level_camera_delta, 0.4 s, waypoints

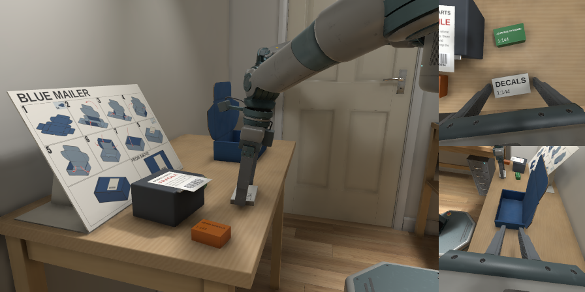R 147 113 1261, -24 73 -64, -94 0 35, 36. L 62 277 683, -14 99 3, 24 1 97, 116. Base. Camera 1055, 0 24 97, 100 0 0

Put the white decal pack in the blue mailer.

R500500500 L500502500500500500494 B500500500
